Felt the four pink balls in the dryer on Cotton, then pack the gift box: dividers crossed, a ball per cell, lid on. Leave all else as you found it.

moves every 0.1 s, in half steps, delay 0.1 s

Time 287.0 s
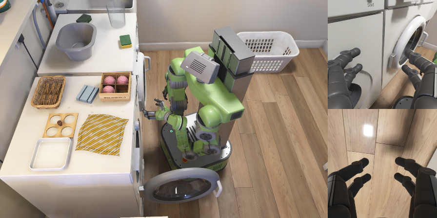C552 R516920610499600503402500480051t518467646i518533647m482533647r482467646e525871533 L482811494433530568571500570086t518551646i518449647m482449647r482551647e547865447

L497610473492486491500e639506471
L497598448492484491500e623490478
L498584427491482488500e608476497
Re500504500 L498568414490480485500e586466519
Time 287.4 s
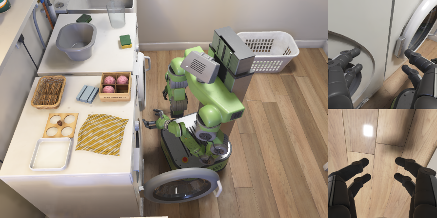C552 R516920610499600503402500480051t518467646i518533647m482533647r482467646e525870533 L481833489429538560564500576086t518551646i518449647m482449647r482551647e575867442

Re500510500 L498556402488480484500e558464535
L492552401490478485500
L482548407492472486500
L472548420492466486500
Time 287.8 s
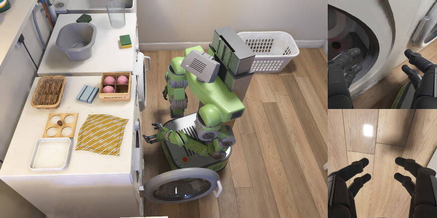C552 R516920610499600503402500480051t518467646i518533647m482533647r482467646e525871533 L480846470427549546553499585086t518551646i518449647m482449647r482551647e588861449

L464544434494462487500
L457538450495460488500
L452534463498460492500
L451532472497460494500
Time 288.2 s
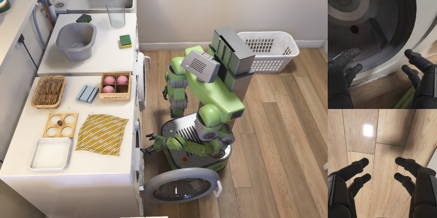C552 R516920610499600503402500480051t518467646i518533647m482533647r482467646e525871533 L473856455423558525530498595086t518551646i518449647m482449647r482551647e585862449

L448530477499458495500
L446528481499458495500
L441528482500460496500
L431532484499460497500
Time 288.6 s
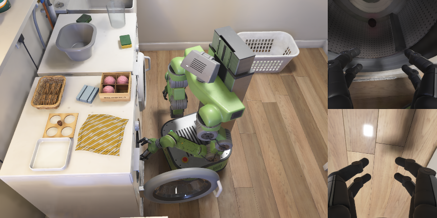C552 R516920610499600503402500480051t518467646i518533647m482533647r482467646e525871533 L463864449422563502502499600086t518551646i518449647m482449647r482551647e578864444

L416536482499462497500
L402538481498472499500
L394538483498484503500
L392538487499496506500
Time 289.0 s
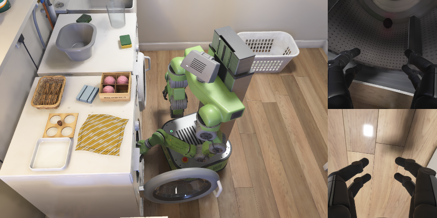C552 R516920610499600503402500480051t518467646i518533647m482533647r482467646e525871533 L447872444426565483477500597086t518551646i518449647m482449647r482551647e561866445

L391536489500506509500
L389532489501512510500
L389532489499512511500
L389532489499512511500e423496498
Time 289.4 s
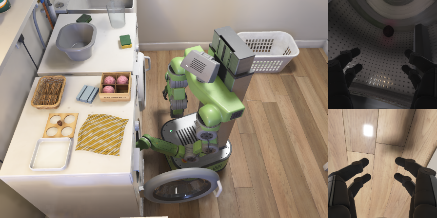C552 R516920610499600503402500480051t518467646i518533647m482533647r482467646e525871533 L424880441423561483478500598086t518551646i518449647m482449647r482551647e545867446

Re500496500 L390532490499512511500e421496494
L390530490501512510500
L389528489501514510500
L390532490499514511500
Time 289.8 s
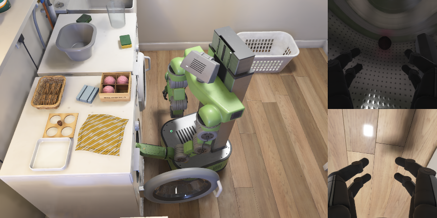C552 R516920610499600503402500480051t518467646i518533647m482533647r482467646e525870533 L401888438418556489486500599086t518551646i518449647m482449647r482551647e529865445

L390530490499512511500
L404526494500510509500
L427516495501508507500
L458508497
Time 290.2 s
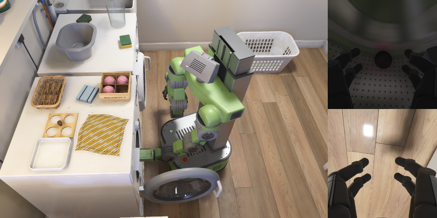C552 R516920610499600503402500480051t518467646i518533647m482533647r482467646e525870533 L380895435414552495494500600086t518551646i518449647m482449647r482551647e510857442

L481498501
hold
L498494503
hold
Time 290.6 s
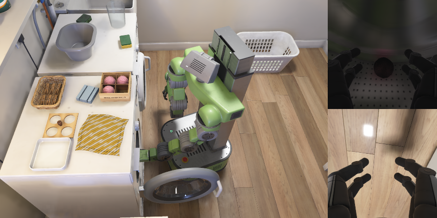C552 R516920610499600503402500480051t518467646i518533647m482533647r482467646e525870533 L374897435414550497496500600086t518551646i518449647m482449647r482551647e504853441

L496502502t500493500i500505500m500505500r500495500
L492514502i500511500m500510500r500489500
L486526504m500510500
L479534504499502502500t500499500i500505500m500504500r500495500
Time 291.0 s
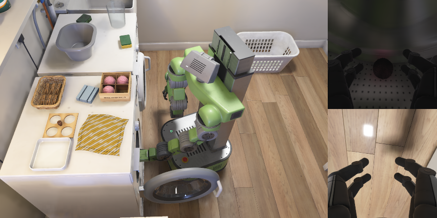C552 R516920610499600503402500480051t518467646i518533647m482533647r482467646e525870533 L373898435414550497496500600077t518546647i518453647m482453647r482547647e503851442

L479536504i500503500m500503500r500497500
L482530503
L490520501t500496500r500499500
Li500506499m500506499r500494499
